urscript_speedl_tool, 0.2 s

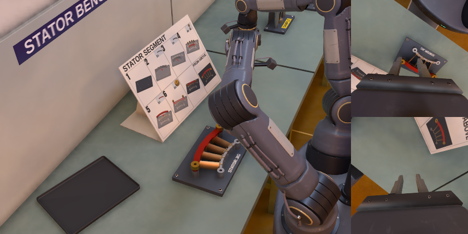R 206 888 1402, 0 100 0, -48 0 88, 34. L 151 861 1091, -1 100 0, -5 0 -100, 42. Base. Camera 1039, -4 64 77, 100 6 0

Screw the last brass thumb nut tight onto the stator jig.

halt
